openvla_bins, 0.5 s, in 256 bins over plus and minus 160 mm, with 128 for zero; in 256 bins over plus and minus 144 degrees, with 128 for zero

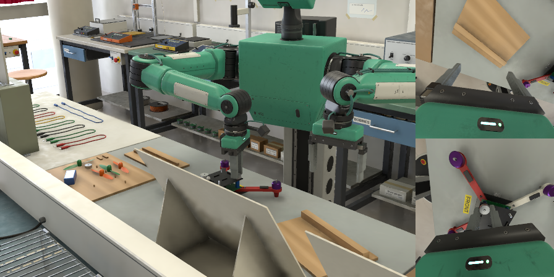R 85 98 1523, 4 94 33, -41 32 -85, 23. L 312 80 1270, 4 94 33, -79 -17 58, 110. Base. Camera 680, -4 -94 -33

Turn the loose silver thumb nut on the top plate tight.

128 128 128 128 128 128 89 128 128 128 128 128 128 255 128 128 128
